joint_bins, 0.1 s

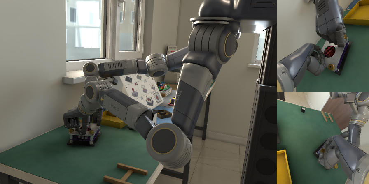R joints -17 71 -60 17 93 -88 -102, 512 105 43, 0 0 -100, -65 76 0, 7, tips 20 32 106, 18 63 108, 7 44 71, -10 40 63, -21 39 57. L joints 68 37 -80 98 36 -59 0, 522 215 38, 11 -3 -99, -94 33 -11, 0, tips 18 -41 104, 21 -50 106, 7 -45 63, -10 -43 56, -22 -42 51. Torso joints 536. Base. Camera 6 882 386, 38 -90 -21, -92 -40 5

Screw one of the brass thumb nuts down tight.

128 128 128 128 128 128 128 19 124 129 128 131 127 128 128 128 128 128 128 128 128 128 128 128 128 128 128 128 128 128 0 128 128 128 128 128 128 128 128 128 128 128 128 128 128 128 128 128 128 128
